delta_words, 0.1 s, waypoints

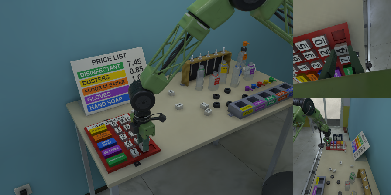R -26 685 734, 0 100 0, 49 0 -87, 32. Base. Camera 1540, -1 52 85, 100 2 0

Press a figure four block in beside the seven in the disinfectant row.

R up 1 cw 1 close 32 B500500501
